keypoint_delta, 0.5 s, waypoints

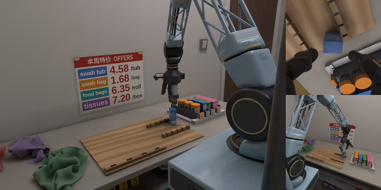R 146 354 1090, 0 100 3, -8 -3 100, 58, tips 0 -42 175, 30 123 159, 0 39 178, -30 123 159. Camera 499, -1 28 96, 100 4 0

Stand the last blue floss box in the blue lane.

R502544500501500494500501503t500500500i500503498m500501500r500502498
